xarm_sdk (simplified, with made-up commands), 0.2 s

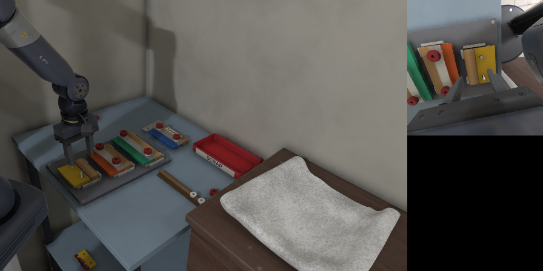R 303 -118 74, 0 -1 -100, -91 42 0, 57. Camera -380 -543 652, 84 9 -53, 17 -98 10
arm.set_servo_cartesian([302.6, -118.5, 73.9, -179.9, -0.3, -114.9])
arm.set_gripper_position(440)

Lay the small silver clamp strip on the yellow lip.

arm.set_servo_cartesian([356.1, -136.9, 74.2, -179.9, -0.4, -101.3])
arm.set_gripper_position(247)
